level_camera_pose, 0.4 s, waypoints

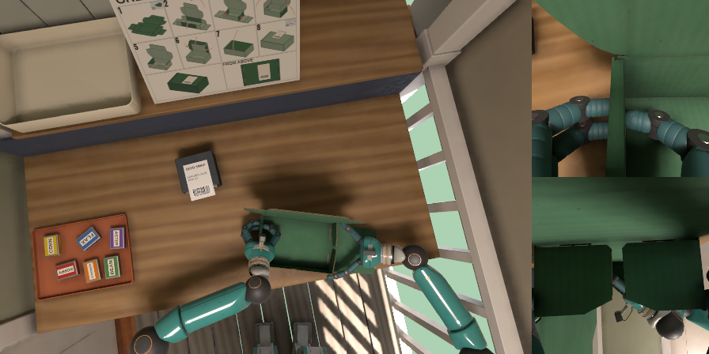R 215 1040 -70, -92 37 9, -10 0 -100, 126, tips 0 -91 136, 12 89 137, -12 87 138. L -2 1064 5, 4 66 75, 99 9 -14, 6, tips 0 12 130, 12 -12 130, -12 -11 129. Base. Camera 1089, 1 99 14, 100 -1 0
R554760233408537509490500400126t500500500i500500500m500500500 L499766251504566575599509486006t500500500i500500500m500500500 B500500500

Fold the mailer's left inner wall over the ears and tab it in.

Rt500501500m500501500 L499774251504566575599509486000t500496497i500503499m500502500
